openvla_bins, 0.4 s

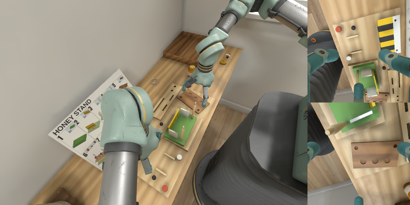R 219 -49 684, 10 59 80, -12 -79 60, 130, tips 0 -73 147, 63 36 147, -63 36 147. L -25 154 437, 10 59 80, -96 -17 24, 70, tips 0 43 147, 37 -21 147, -37 -21 147. Base. Camera 728, -10 -59 -80

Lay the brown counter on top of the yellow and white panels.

148 126 174 121 82 66 234 128 128 128 128 128 128 128 128 128 128 128 128 128 128 128 126 128 128 128 128 128 128 128 128 128 128 128 128
